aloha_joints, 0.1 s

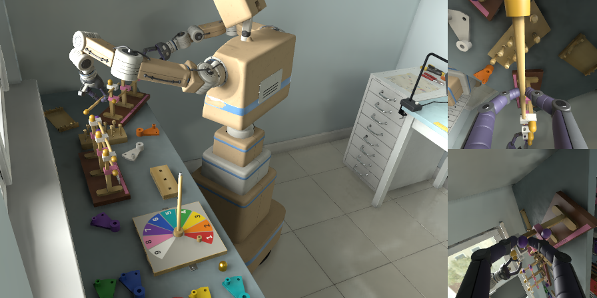R joints 91 20 -101 80 -10 5 -71, 563 57 183, 38 84 -38, -47 -17 -86, 15, tips 0 -16 146, 0 16 146. L joints 131 60 -125 74 -80 38 -56, 431 444 187, 13 -39 -91, 94 33 0, 5, tips 0 11 145, 0 -10 146. Torso joints 379. Base. Camera -777 1424 1051, 42 -70 -58, -82 -57 9
[2.285, 1.046, -2.176, 1.295, -1.389, 0.665, -0.974, 0.04, 0.000, 0.011, 0.145, 0.000, -0.010, 0.146, 1.587, 0.349, -1.763, 1.394, -0.173, 0.088, -1.247, 0.12, 0.000, -0.016, 0.146, 0.000, 0.016, 0.146, 0.379, 0.000, 0.000, 0.000]

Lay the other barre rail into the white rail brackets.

[2.248, 1.027, -2.111, 1.362, -1.348, 0.637, -0.861, 0.00, 0.000, 0.002, 0.141, 0.000, 0.002, 0.141, 1.586, 0.349, -1.763, 1.394, -0.172, 0.088, -1.248, 0.00, 0.000, -0.012, 0.145, 0.000, 0.010, 0.144, 0.379, 0.000, 0.000, 0.000]
